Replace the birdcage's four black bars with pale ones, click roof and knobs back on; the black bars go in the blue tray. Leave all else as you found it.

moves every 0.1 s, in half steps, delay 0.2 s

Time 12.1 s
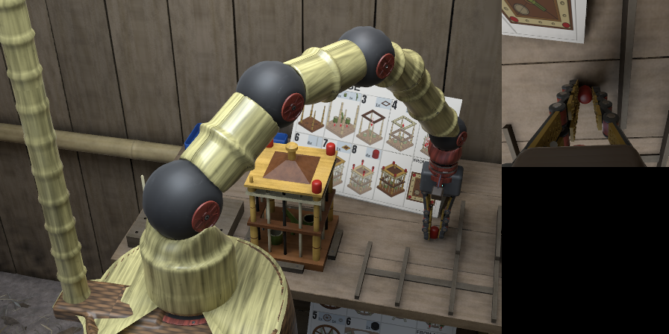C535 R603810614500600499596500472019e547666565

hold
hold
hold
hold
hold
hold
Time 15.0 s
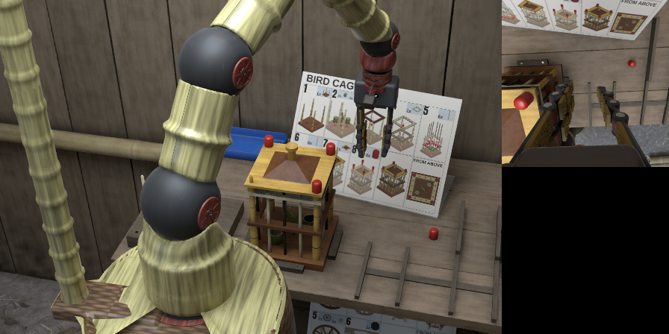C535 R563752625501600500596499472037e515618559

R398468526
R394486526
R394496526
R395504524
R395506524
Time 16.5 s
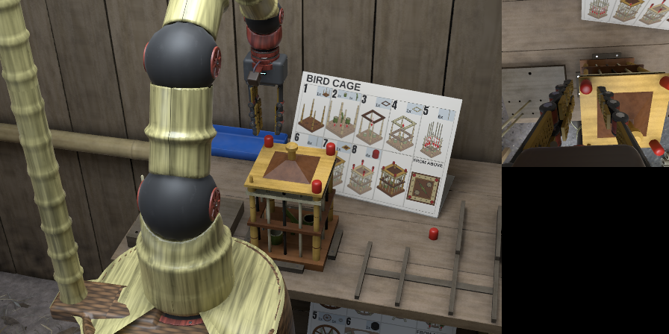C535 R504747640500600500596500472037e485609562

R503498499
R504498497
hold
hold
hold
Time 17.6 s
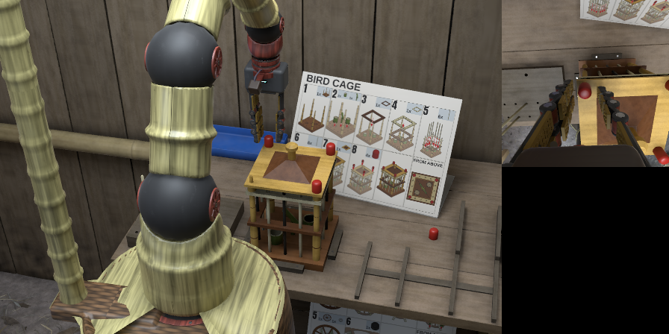C535 R505753640500600500596500472037e485612565

hold
R502496496500500500463
hold
hold
hold
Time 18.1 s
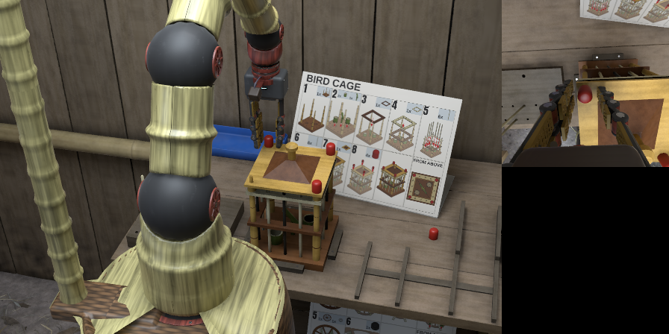C535 R505756640501600500596499472037e486613566

hold
hold
hold
hold
hold
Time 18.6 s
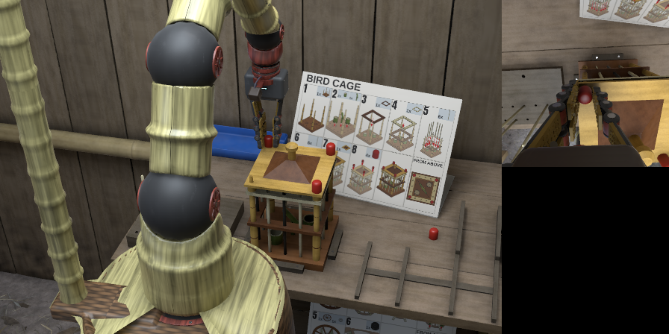C535 R505756640501600500596499472020e486613566

R501490498
R501484498
R501478498
R501476498
hold
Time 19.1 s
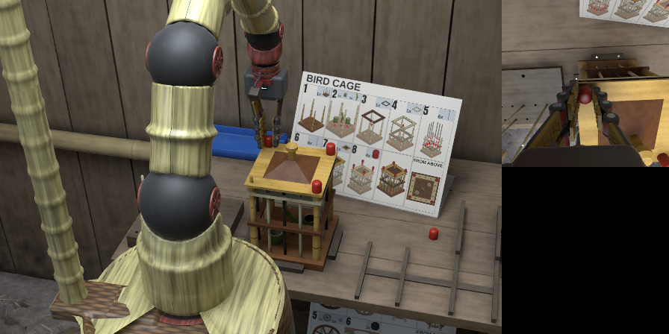C535 R505756640501600500596499472019e486613566

hold
R501498498
hold
hold
hold
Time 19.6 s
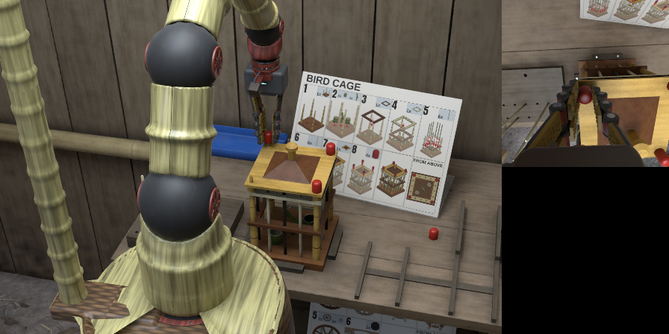C535 R505753640501600500596499472019e485612565

hold
R503496495
hold
hold
hold
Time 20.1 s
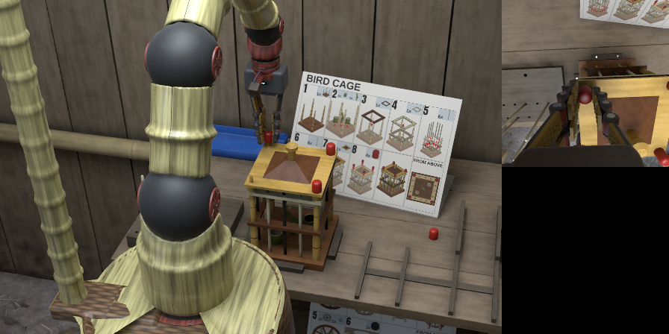C535 R505753640501600500596500472019e485612565

R504480495
R512462495
R535450488
R560452482
R583466476
R596478476
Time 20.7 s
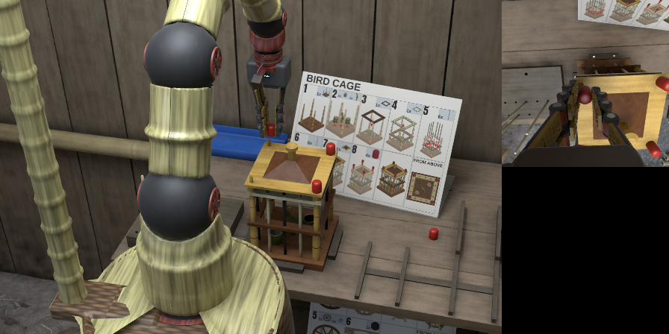C535 R508746639501600500596499472019e486609561

R602490474
R604496475
R603504472
R599512470
R594528472
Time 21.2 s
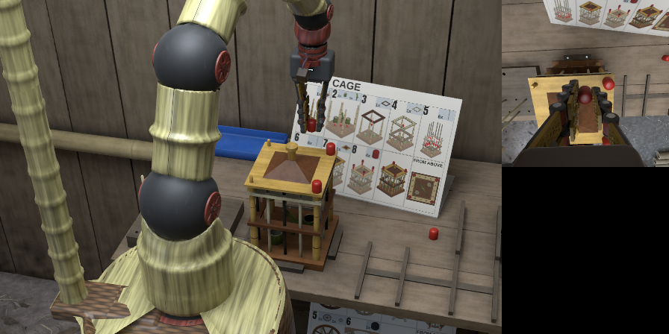C535 R533742633500600500596500472019e497608557

R587542476
R578560478
R568572480
R560580482
R557580483
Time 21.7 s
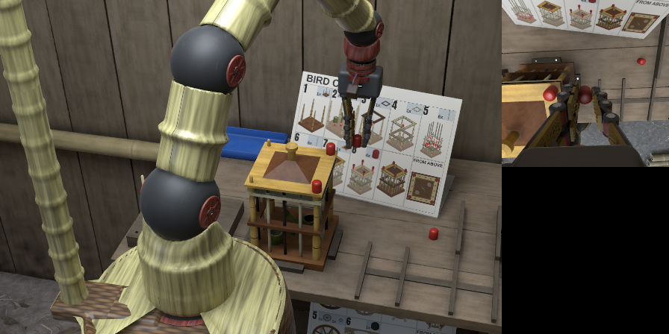C535 R558751626500600500596500472019e511616558

R554582484
R553584483503500499500
R552586485
R552586485
R549588486
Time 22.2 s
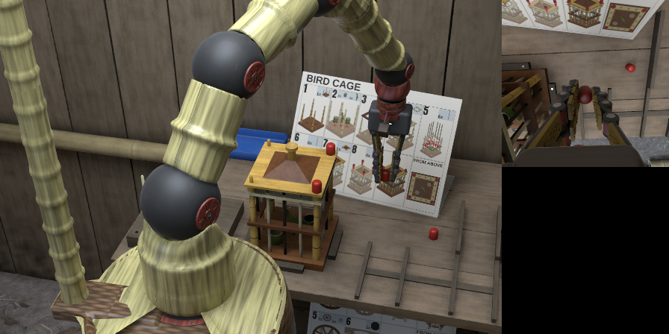C535 R575774622499600500596500472019e525632563

R545590486
R537592487
R529588490
R516572494
R505552498501500498517
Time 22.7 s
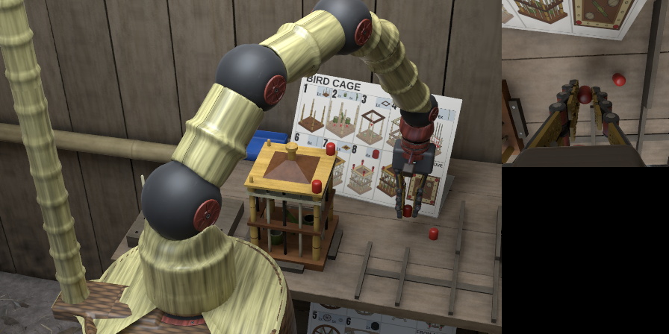C535 R588798618499600500596501472019e538652566

R498526499
R496508498
hold
hold
hold
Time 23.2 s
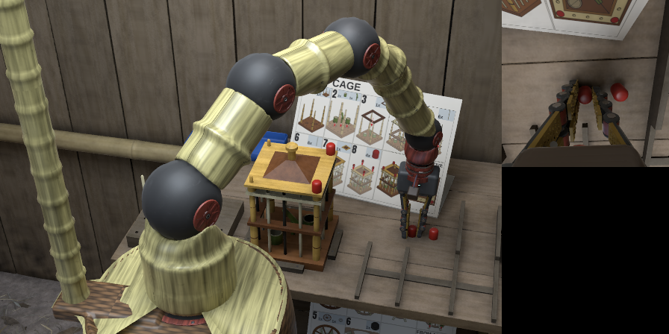C535 R591811617500600500596500472022e541663568

hold
hold
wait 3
R496496500
R495496502
hold
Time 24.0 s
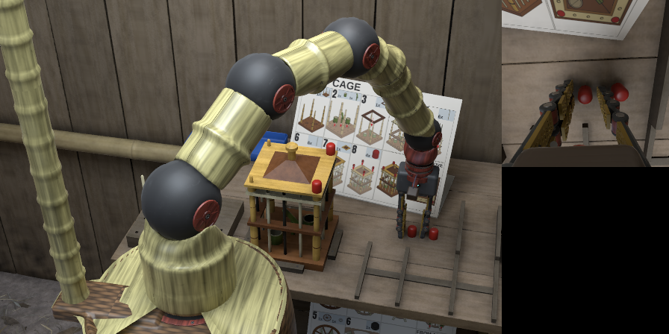C535 R591811617500600500596500472037e541663568

hold
hold
R497474496
R496450498
R491426500
R479414501
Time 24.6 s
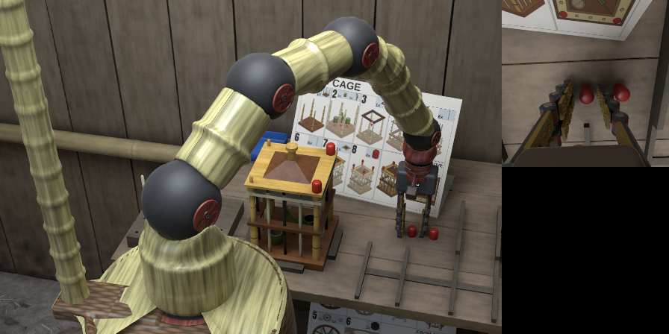C535 R590810618500600500596500472037e540661568

R468404507
R455400509
R448402510
R446402511
R444404510
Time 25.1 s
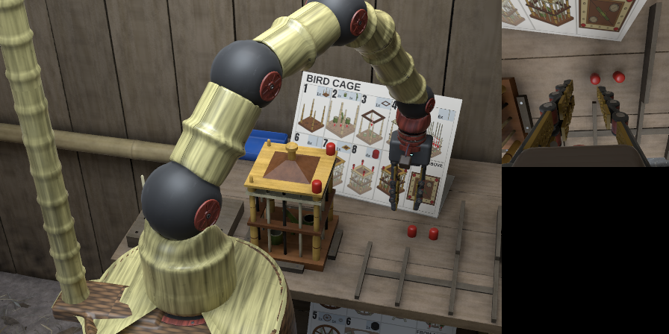C535 R584787619500600501596500472037e533643565

R441404511
R438406512
R438406514
R433412514
R425420517
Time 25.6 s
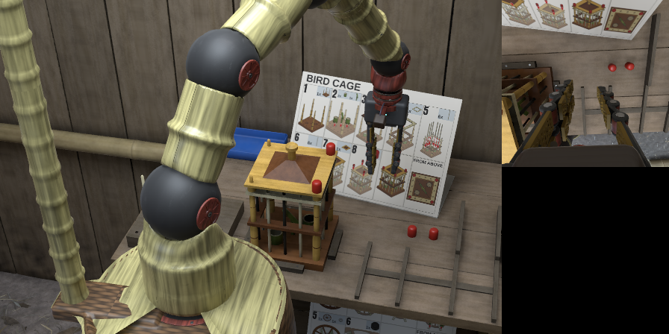C535 R569763623501600501596500472037e519623560

R413444520
R405470521
R419492516
R443502512
R470504503
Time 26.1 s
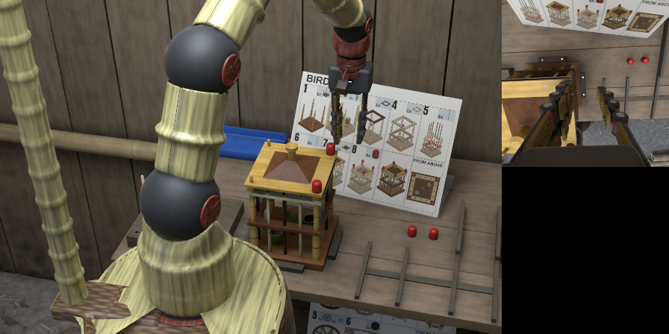C535 R548746628500600500596500472036e505612557

R489500499
hold
R501496498500500500500
hold
hold
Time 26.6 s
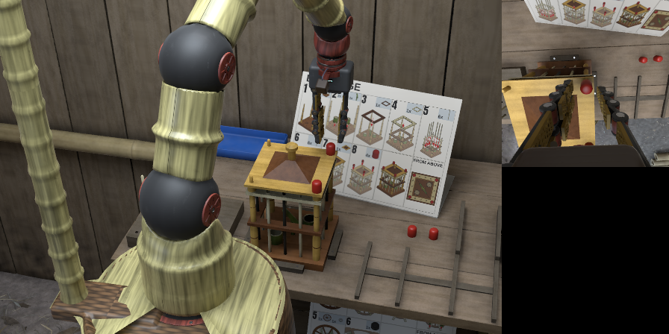C535 R541747630500600500596500472037e501611557

hold
hold
R500498496
hold
hold
hold
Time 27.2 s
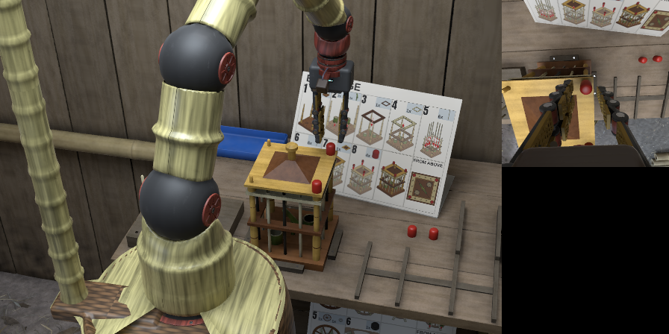C535 R541747630500600500596500472037e502611558

R499514497
R500532496
R500540496
R501534498
R499520497
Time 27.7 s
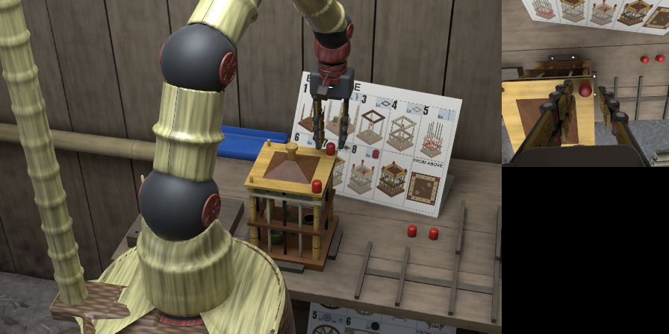C535 R541752629500600500596500472037e503613559

hold
hold
R497496496500500500464
hold
hold
